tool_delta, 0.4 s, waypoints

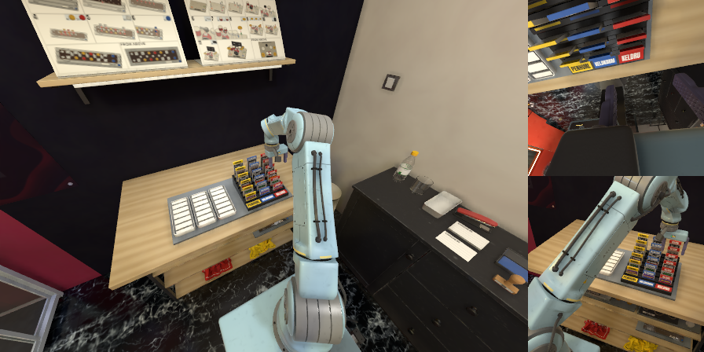R 38 524 696, 2 100 -5, 89 0 46, 72. Base. Camera 739, 0 65 76, 100 0 0

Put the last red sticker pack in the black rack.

R500498467500498500499 B500500500
